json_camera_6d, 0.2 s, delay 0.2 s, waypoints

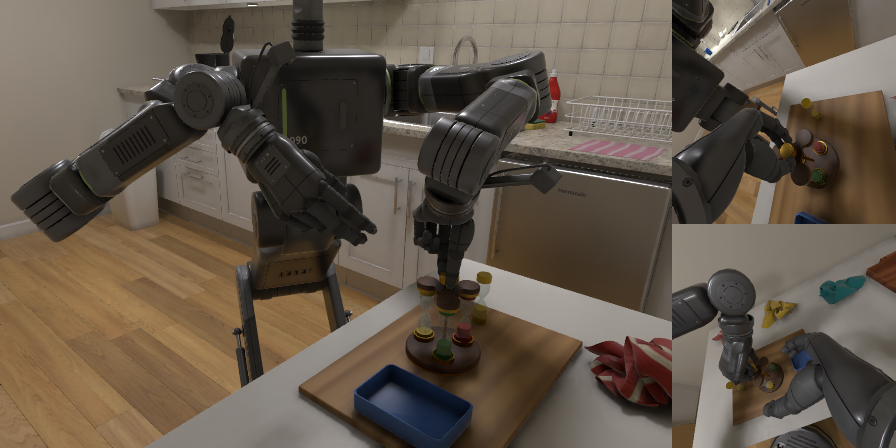R 19 -21 654, 68 42 60, 30 59 -75, 84, tips 15 -3 125, 24 96 125, 6 97 125, -10 40 66, -21 39 59. L 163 71 714, -1 94 35, -14 35 -93, 19, tips 15 -30 124, 24 -64 125, 6 -64 125, -10 -40 64, -21 -39 57. Base. Camera 463, 0 -94 -35
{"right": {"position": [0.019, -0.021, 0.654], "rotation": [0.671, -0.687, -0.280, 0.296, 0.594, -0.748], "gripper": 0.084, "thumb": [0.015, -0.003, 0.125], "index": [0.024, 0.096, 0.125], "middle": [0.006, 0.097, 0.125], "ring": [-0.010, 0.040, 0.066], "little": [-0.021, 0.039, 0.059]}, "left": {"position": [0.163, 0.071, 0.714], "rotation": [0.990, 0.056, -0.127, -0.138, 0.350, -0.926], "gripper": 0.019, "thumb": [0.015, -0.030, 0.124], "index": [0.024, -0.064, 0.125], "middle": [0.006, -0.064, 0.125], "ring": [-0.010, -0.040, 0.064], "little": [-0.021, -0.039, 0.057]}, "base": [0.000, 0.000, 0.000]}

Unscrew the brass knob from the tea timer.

{"right": {"position": [0.019, -0.021, 0.654], "rotation": [0.669, -0.694, -0.267, 0.305, 0.583, -0.753], "gripper": 0.084, "thumb": [0.015, -0.002, 0.124], "index": [0.024, 0.096, 0.125], "middle": [0.006, 0.096, 0.125], "ring": [-0.010, 0.040, 0.066], "little": [-0.021, 0.039, 0.060]}, "left": {"position": [0.163, 0.073, 0.714], "rotation": [0.998, -0.015, 0.060, 0.062, 0.355, -0.933], "gripper": 0.004, "thumb": [0.018, -0.054, 0.115], "index": [0.022, -0.051, 0.121], "middle": [0.006, -0.051, 0.120], "ring": [-0.010, -0.040, 0.061], "little": [-0.020, -0.040, 0.054]}, "base": [0.000, 0.000, 0.000]}
